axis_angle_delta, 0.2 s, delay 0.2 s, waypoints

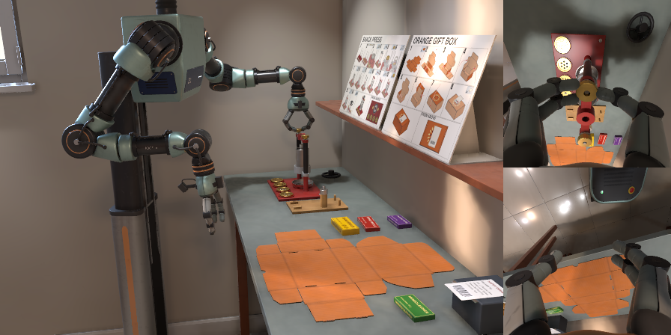R 215 -248 128, 14 0 -99, 0 100 0, 74, tips 0 -46 145, 12 45 147, -12 45 147. L 422 552 237, -1 0 -100, 97 24 -1, 21, tips 0 21 130, 12 -18 130, -12 -18 130. Base. Camera 513 -1608 645, -13 96 -25, 99 13 -4

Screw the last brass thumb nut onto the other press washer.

right position: 0.1 0.0 0.0; rotation: 0.12 -0.23 -0.97 0.4; gripper: 7.4; thumb: 0.0 0.0 0.0; index: 0.0 0.0 0.0; middle: 0.0 0.0 0.0
left position: 0.1 0.0 0.0; rotation: 0.01 0.00 1.00 7.2; gripper: 2.3; thumb: 0.0 0.2 0.0; index: 0.0 -0.2 0.0; middle: 0.0 -0.2 0.0
base: 0.0 0.0 0.0
